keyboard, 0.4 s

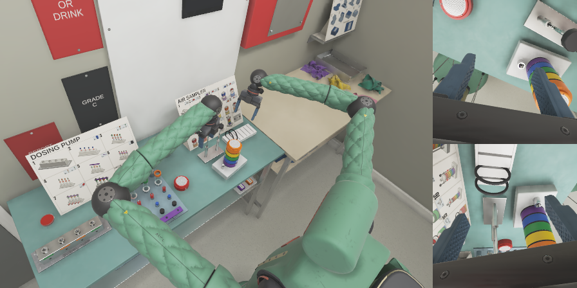R 272 959 1075, -19 93 -32, 86 0 -51, 94. L 64 901 809, 0 100 0, 58 -1 82, 70. Base. Camera 1152, 9 75 66, 99 -12 0

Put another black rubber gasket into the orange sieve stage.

R> a2 f43 w3 k5 e12 j4 L> a84 f15 s43 e7
